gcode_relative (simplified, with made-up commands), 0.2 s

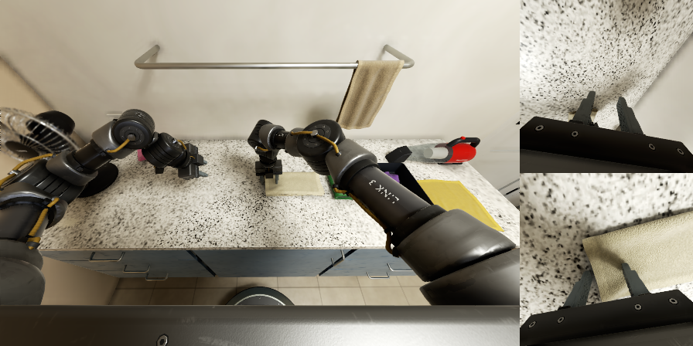R 613 -44 276, 0 -8 -100, 3 -100 8, 55. L 568 216 417, 45 -23 -87, 90 12 43, 40. Base. Head 0 50. Camera 127 0 917, 64 0 -77, 0 -100 0

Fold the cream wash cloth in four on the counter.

T1 G91 G1 X-0.1 Y0.3 Z-7.1
